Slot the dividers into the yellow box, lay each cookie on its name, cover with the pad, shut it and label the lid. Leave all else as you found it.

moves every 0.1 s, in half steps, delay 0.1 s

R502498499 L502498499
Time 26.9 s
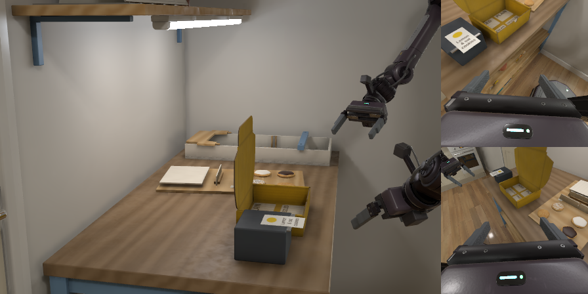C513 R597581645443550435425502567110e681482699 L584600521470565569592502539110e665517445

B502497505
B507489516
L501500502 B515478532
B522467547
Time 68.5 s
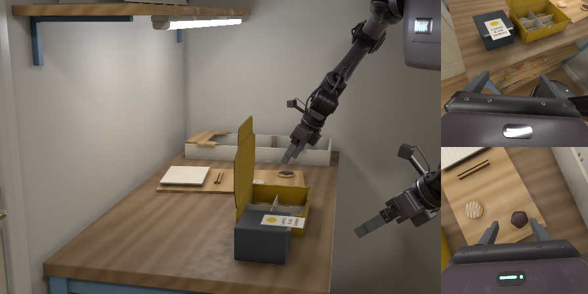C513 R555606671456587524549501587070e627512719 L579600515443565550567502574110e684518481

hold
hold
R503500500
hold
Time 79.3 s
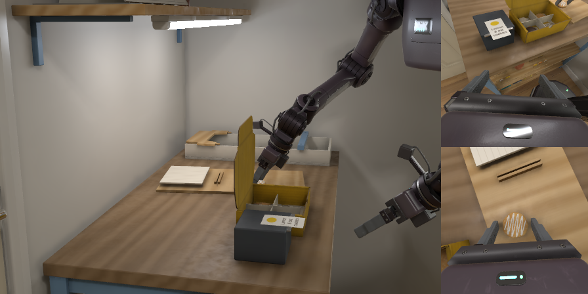C513 R528619648454587519538500593066e612539699 L579601515443565550567502574110e685517481

R503500500500500500496
hold
R501498502500500500496
hold
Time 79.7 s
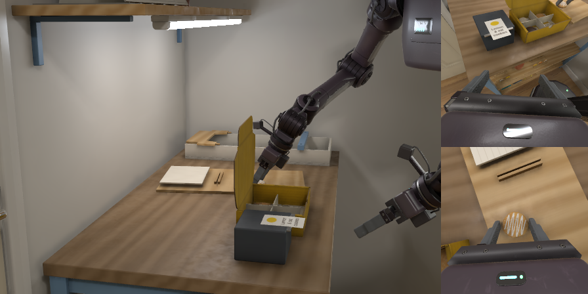C513 R528619648454587519538500593058e612539699 L579600515443565550567502574110e685517481

R501498502500500500496
hold
hold
R501500502500500500496
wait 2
R506474501
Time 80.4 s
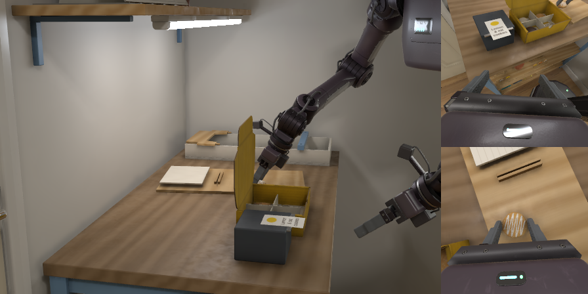C513 R528619649454587519538500593056e612539699 L579600515443565550567502574110e684517481

R514446501
R537426501
R560418498
R568428476500496500500
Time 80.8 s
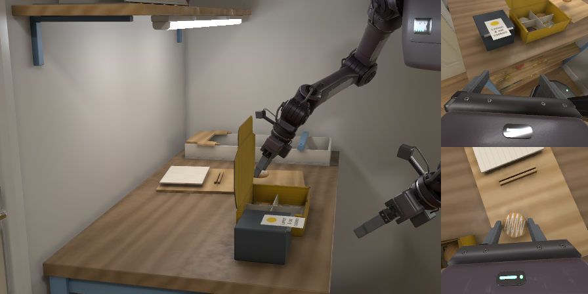C513 R533606648454587519537500593056e620537703 L579601515443565550567502574110e685517481

R564444448500494500500
R553464416500492500500
R543480395499490498500
R540488390499490498500
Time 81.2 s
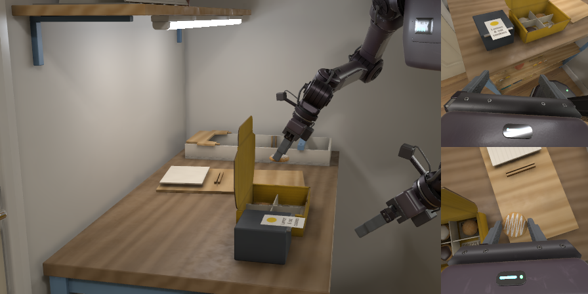C513 R546595634453587516532500595056e614537702 L579600515443565550567502574110e684518481

R540492388500490500500
R531502392500490500500
R516518402499490498500
R491542419499492498500
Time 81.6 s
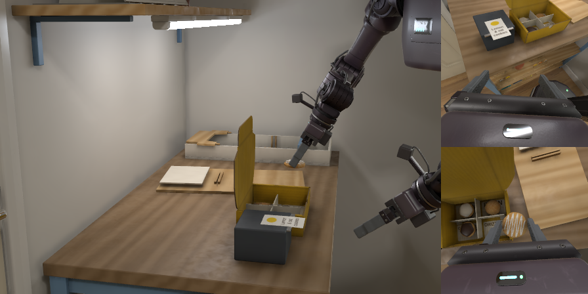C513 R552595610452587513526500597056e600544688 L579601515443565550567502574110e684517480

R469558440
R467554462497498500500
R476536481
R489518493
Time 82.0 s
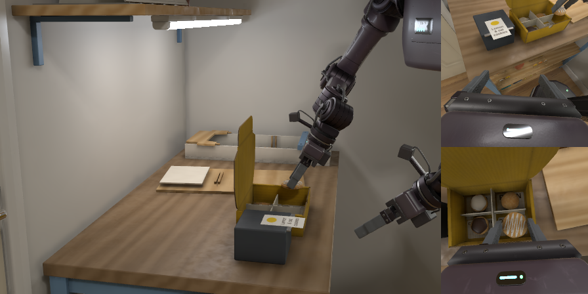C513 R547606598452587512523500597056e592546679 L579601515443565550567502574110e685517480

hold
hold
hold
hold
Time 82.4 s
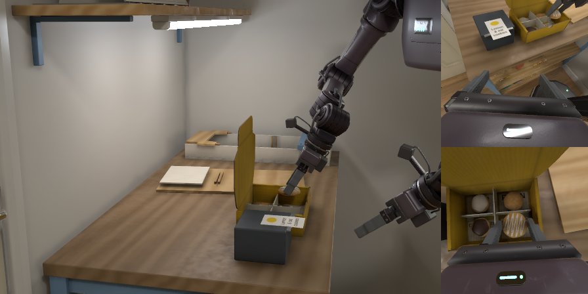C513 R546608597452587511523500597056e592546678 L579600515443565550567502574110e685517480

hold
hold
R501500504
hold
hold
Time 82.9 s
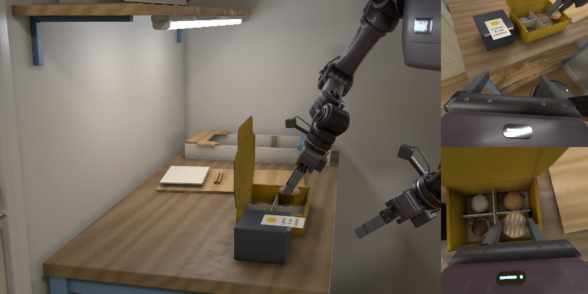C513 R546608598452587511523500597056e592546678 L579601515443565550567502574110e685517480

hold
R500516503
R500536503501498502500
R500542503
R500538503
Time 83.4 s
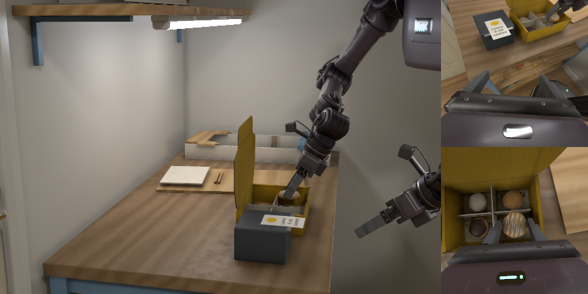C513 R546613598451586511522500598056e588544677 L579601515443565550567502574110e685517480

R501534502
R503528500500500500510
R501514502500500500508
hold
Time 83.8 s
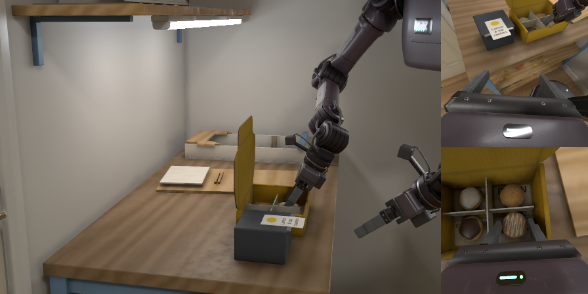C513 R546620598451586512522499598056e586544676 L579601515443565550567502574110e685517480

R503500503
R503500503
hold
hold
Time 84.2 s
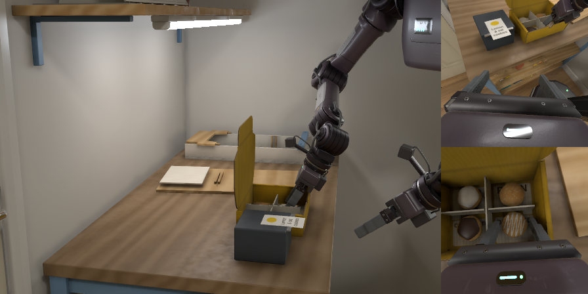C513 R546620598451586511522500598066e586544676 L579601515443565550567502574110e685517480

hold
hold
hold
hold
R504472502
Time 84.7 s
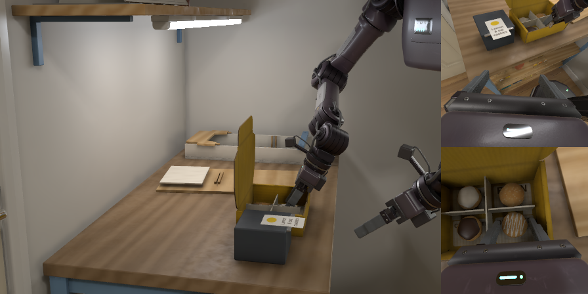C513 R546620598451586511522500598064e586544676 L579601515443565550567502574110e685517480

R506440501498500501466
R497416500497502500500
R486400501497504500500
R475392505497504503500
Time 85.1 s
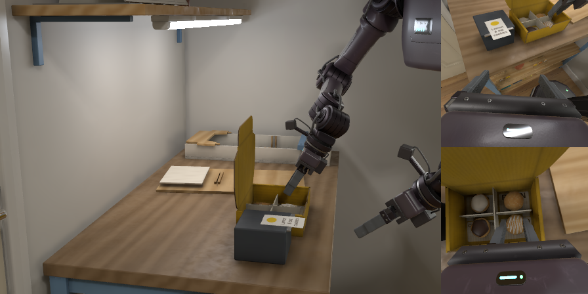C513 R545603597451587510523501597030e593547678 L579600515443565550567502574110e685517480

R470388504495504504500e536522484
R466386502495506504500e529524469
R466386502495508504500e520524455
R464388509493508504500e512522451
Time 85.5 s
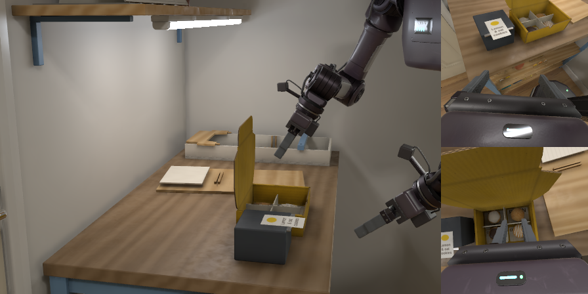C513 R537578598450586509527506596030e601552672 L579601515443565550567502574110e685517481

R458394518489512506500e503514456
R446410541480522511500
R435430563471530516500
R429458581467536519500
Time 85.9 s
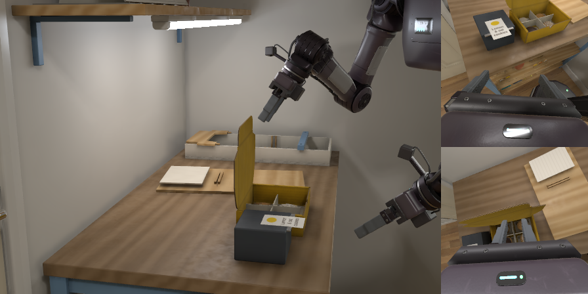C513 R526559606445583505541522589030e604554667 L579601515443565550567502574110e685517481

R428480592462542520500
R429490597461542522500
R429492597461542522500
R429494597461544522500
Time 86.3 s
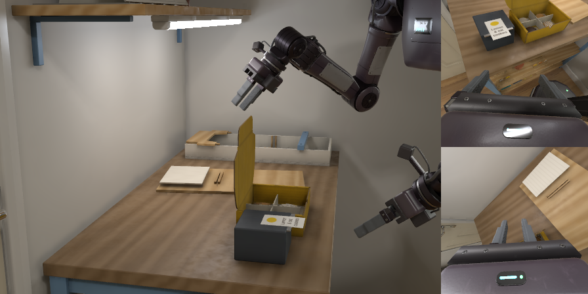C513 R510555626434575501559552562030e612555672 L579600515443565550567502574110e685517481

R429496597461544522500
R432502597461542522500e519512469
R435512597461542522500
R451540586465536518500
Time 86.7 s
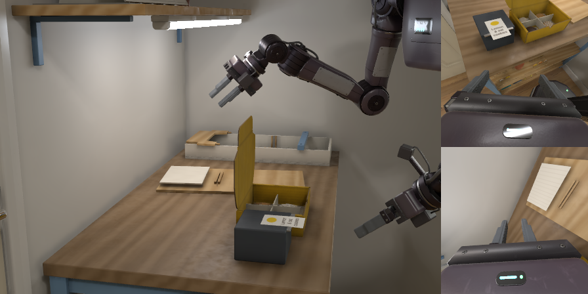C513 R494556647423564504563574522030e617557666 L579601515443565550567502574110e685518481

R470570574473530514500
R492594553482520510500
R508608535489510506500e537502495
R515614524494506505500e535500492
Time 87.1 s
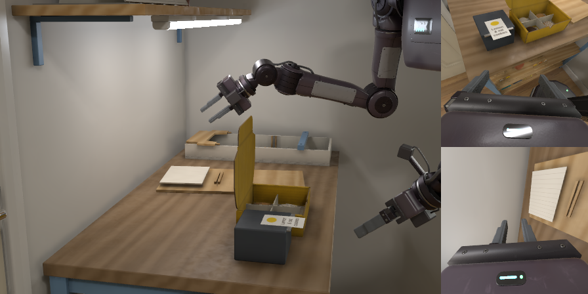C513 R491575660420559507559580501030e624558663 L579600515443565550567502574110e685517480

R518614522495506504500e526500494
R518608519496506501500e517500496
R516598520496504501500e509500495
R513574516497502503500
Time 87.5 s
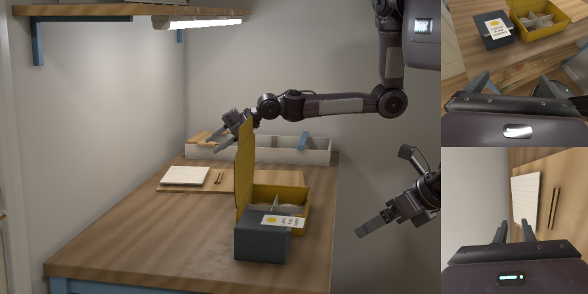C513 R494599665419558508558582495030e629558662 L579601515443565550567502574110e685517481

R509550511497502503500
R505522506
hold
hold
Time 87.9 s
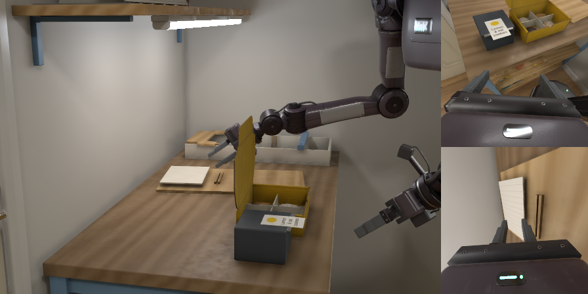C513 R495606666418557508557582494030e629558662 L579601515443565550567502574110e684517481

hold
hold
hold
R502498499
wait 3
R491518502
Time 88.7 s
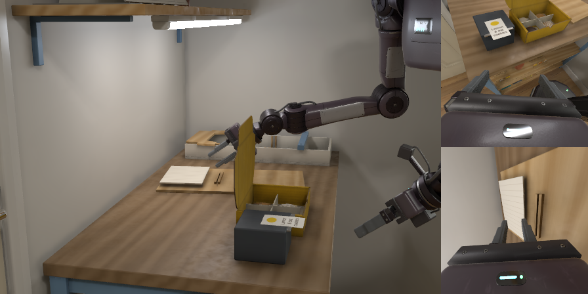C513 R495606666418557508557582494030e629558662 L579601515443565550567502574110e684517481

R483536504502502499500
R481538502
R484530503
R480516504
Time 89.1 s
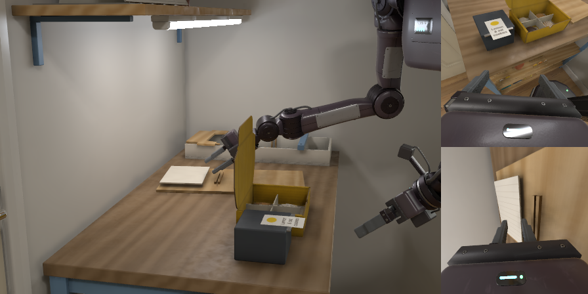C513 R492613666419558509557582494030e624558661 L579601515443565550567502574110e684517481

R471504506
R465498505
R465498505
R465498505
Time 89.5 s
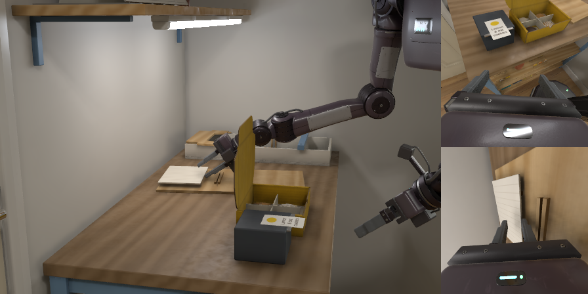C513 R485614667419557509557582494030e616558661 L579600515443565550567502574110e685517481

R465498505
R467498507
R468498505
R473496504
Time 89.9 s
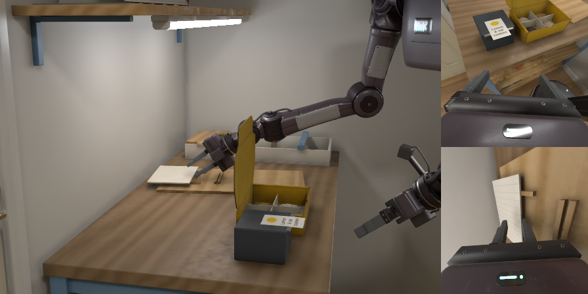C513 R477614668419558509557582494030e608557661 L579601515443565550567502574110e685517480

R477496503
R493498501
R508500501
R510500500e504502492
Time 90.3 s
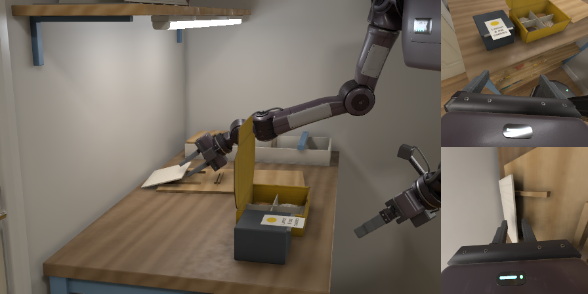C513 R473614668419558509557582494030e605556661 L579601515443565550567502574110e685517480

R506500501
hold
hold
R488500504
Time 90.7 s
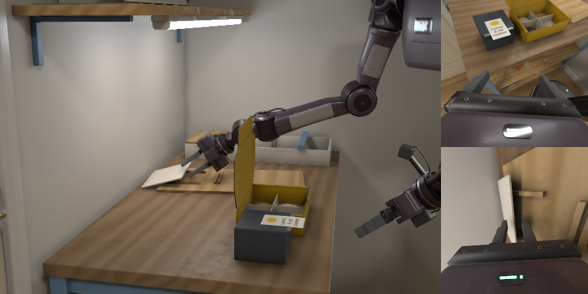C513 R474614668419558509557582494030e606556660 L579601515443565550567502574110e685517480

R477498506498498501470
R483492504499498506500
R497490503500500510500
R503486500502500512500
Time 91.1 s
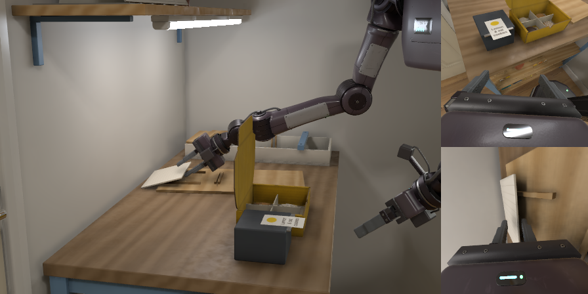C513 R470614668417555508555583494030e603556661 L578601515443565550567502574110e685517480

R503486500502500512500
R500486500500500510500
R503492500501500507500
R503498500501500504500
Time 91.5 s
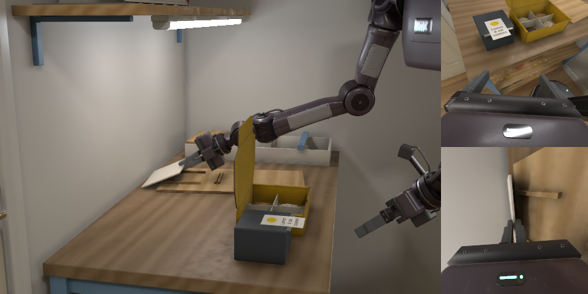C513 R470610668413548509547588495004e605556660 L579600515443565550567502574110e685517481

hold
hold
R516476500500500503500 L516486492501484502460
R533452496500502510500 L535474479503466503460
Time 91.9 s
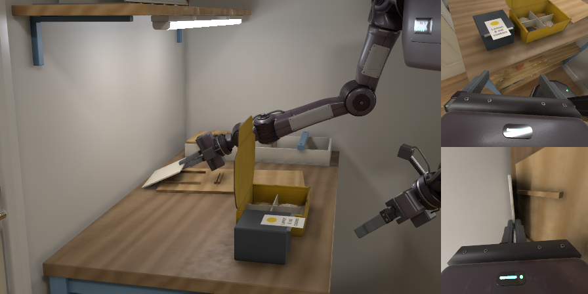C513 R471610668412546509545589495004e607557661 L579600515442565549566502575110e687515480

R557442495500502513500 L556462470504452507460
R581450488502502512500e586510492 L566452464505442509500
R597466483501504507500e598506484 L566448464505438509500
R606484475500504503500e603498483 L559452465505442509460
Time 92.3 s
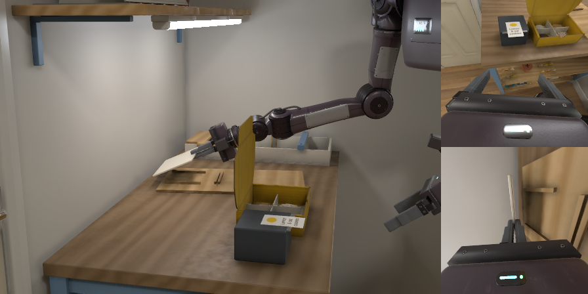C513 R485599666409539511539592495004e627559660 L591591508425561525533502594092e696493477

R609492473501504502500e607490483 L544464472504456507461
R612492476501504502500e606480481 L528478480501470504500
R615492476500504500500 L515490490501484502500
R615492476500504500500 L509496498
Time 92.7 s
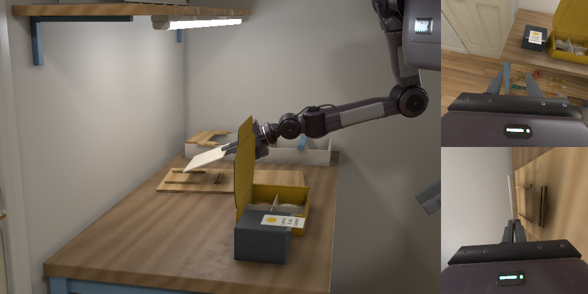C513 R510597660409539514538592494004e651554656 L599585502418558504504500600046e694484476

R613492475500504500500e594454498
R613492475498504501500e585448526
R615492476498504501500e580442528
R615494476500504500500e575436513
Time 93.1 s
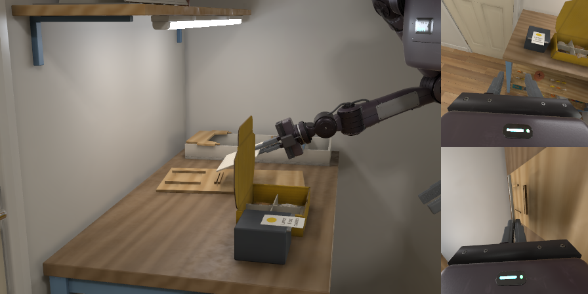C513 R535595654409539517538592493004e670543658 L600585502418558503503500600046e695484476

R612492473501504502500e565436517
R607490464e555438514
R590488440e537454511
R564486417500496500500e513480513
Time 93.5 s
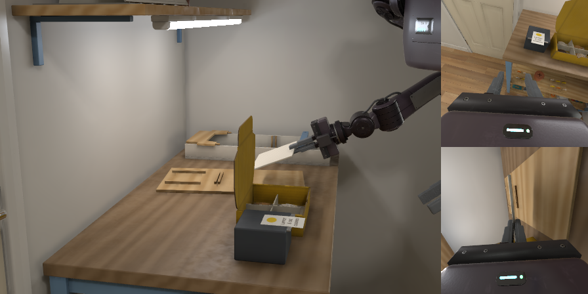C513 R559593647410539519538592492004e683530661 L600585502418558503504500600046e695484476

R529484399500492500500e493508504
R499482388500488500500e475534492
R484482382500484500500e466544487
R481482381499478498500
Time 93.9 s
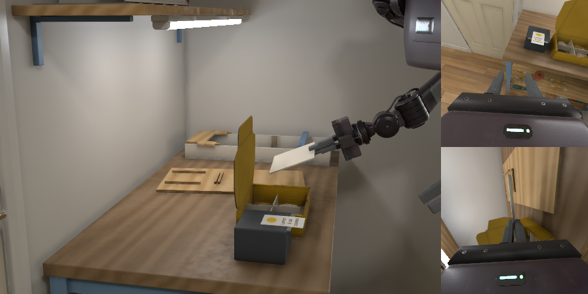C513 R564589623409538513538592495004e678535660 L600585502418558503504500600046e695484476

R482482380497474500500e465538482
R488482378498470501500e454544494
R494484379500464500500e455540498
R497484379500462500500
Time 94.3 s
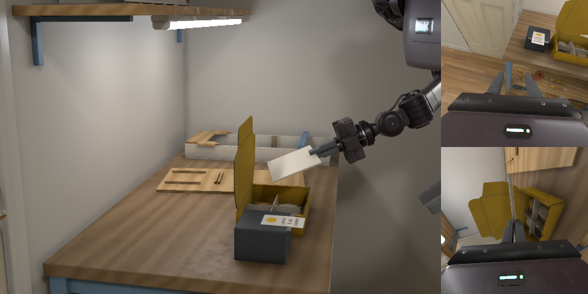C513 R560585596408538494538592503004e670544657 L600585502418558503504500600046e695484476

R499484385498462501500
R501486393497464500500
R501488419497472500500
R501492448500482500500
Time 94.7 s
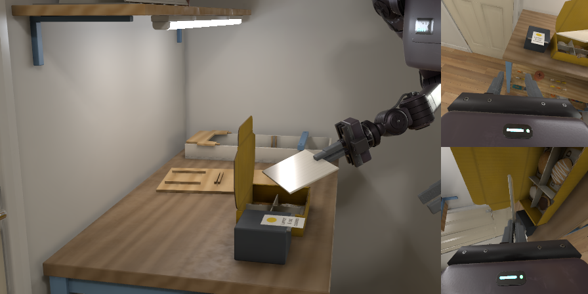C513 R560582571413538469536592512004e662549654 L600585502418558503503500600046e694484476

R502496477500490500500
R502498496
hold
R501498504
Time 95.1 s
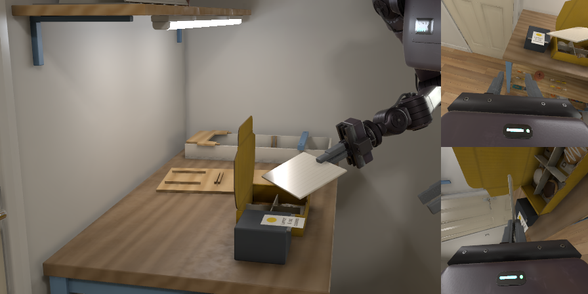C513 R560582566415539464536592515004e661550654 L600585502418558503504500600046e694484476

hold
hold
L501498504
R501498504
L501498504
